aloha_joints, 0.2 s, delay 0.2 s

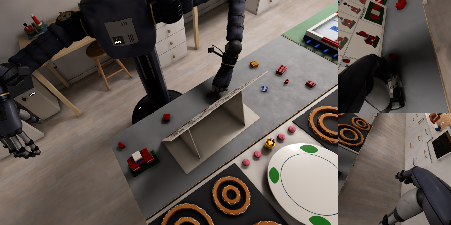R joints 85 43 -52 92 -112 92 -154, 610 -226 335, 0 0 -100, 97 25 0, 96, tips 15 -12 123, 21 106 124, 4 106 125, -13 107 122, -28 104 102. L joints 86 117 -125 125 98 -26 -47, 263 410 -3, 0 0 -100, -81 59 0, 16, tips 17 -25 107, 18 -67 108, 6 -44 65, -10 -40 58, -22 -41 53. Torso joints 667. Base. Camera 893 267 796, -55 -12 -83, 4 98 -17
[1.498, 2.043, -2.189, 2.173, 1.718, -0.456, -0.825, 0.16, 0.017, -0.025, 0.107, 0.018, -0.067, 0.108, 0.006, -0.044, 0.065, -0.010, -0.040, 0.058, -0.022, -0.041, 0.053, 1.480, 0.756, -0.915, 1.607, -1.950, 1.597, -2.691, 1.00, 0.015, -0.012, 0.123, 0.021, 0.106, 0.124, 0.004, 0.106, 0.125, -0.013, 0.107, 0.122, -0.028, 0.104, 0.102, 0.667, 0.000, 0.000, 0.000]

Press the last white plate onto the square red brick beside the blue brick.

[1.488, 2.066, -2.144, 2.194, 1.723, -0.489, -0.815, 0.01, 0.018, -0.027, 0.105, 0.018, -0.063, 0.106, 0.006, -0.045, 0.065, -0.010, -0.043, 0.057, -0.021, -0.041, 0.052, 1.480, 0.757, -0.915, 1.607, -1.949, 1.597, -2.691, 1.00, 0.015, -0.012, 0.123, 0.021, 0.106, 0.124, 0.004, 0.106, 0.125, -0.013, 0.107, 0.122, -0.028, 0.104, 0.102, 0.667, 0.000, 0.000, 0.000]
